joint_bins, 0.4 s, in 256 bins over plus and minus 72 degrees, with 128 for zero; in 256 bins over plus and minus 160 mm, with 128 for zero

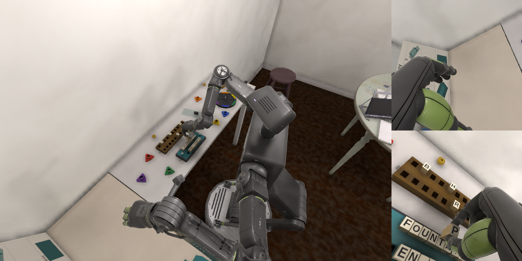R joints 109 26 -114 124 -121 84 -62, 437 -82 90, 4 -1 -100, 96 -27 4, 6, tips 15 32 124, 16 60 125, 6 44 64, -10 42 57, -22 42 51. L joints 29 109 7 94 109 -87 6, 350 492 380, 0 0 -100, -100 0 0, 96, tips 15 12 123, 21 -106 124, 4 -106 125, -13 -107 122, -28 -104 102. Torso joints 346. Base. Camera 131 643 1087, 21 -60 -77, -94 -33 0

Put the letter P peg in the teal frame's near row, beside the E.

124 106 134 122 134 137 141 0 128 128 128 128 128 128 128 128 128 128 128 128 128 128 128 128 128 128 128 128 128 128 255 128 128 128 128 128 128 128 128 128 128 128 128 128 128 128 128 128 128 128
